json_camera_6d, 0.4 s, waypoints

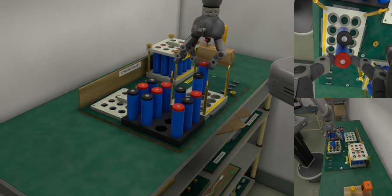R 210 -131 1248, -4 88 47, -86 -27 43, 30, tips 0 -28 175, 30 98 175, 0 25 177, -30 99 175. Base. Camera 623, 2 -89 -45
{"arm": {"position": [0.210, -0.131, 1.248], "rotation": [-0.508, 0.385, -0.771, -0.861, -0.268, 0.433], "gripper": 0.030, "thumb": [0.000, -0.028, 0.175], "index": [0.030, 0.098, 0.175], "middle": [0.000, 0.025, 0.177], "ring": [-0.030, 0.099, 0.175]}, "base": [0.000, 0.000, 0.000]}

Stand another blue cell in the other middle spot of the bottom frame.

{"arm": {"position": [0.210, -0.103, 1.260], "rotation": [-0.507, 0.385, -0.771, -0.861, -0.273, 0.430], "gripper": 0.016, "thumb": [0.000, -0.002, 0.164], "index": [0.030, 0.098, 0.175], "middle": [0.000, -0.015, 0.158], "ring": [-0.030, 0.099, 0.175]}, "base": [0.000, 0.000, 0.000]}
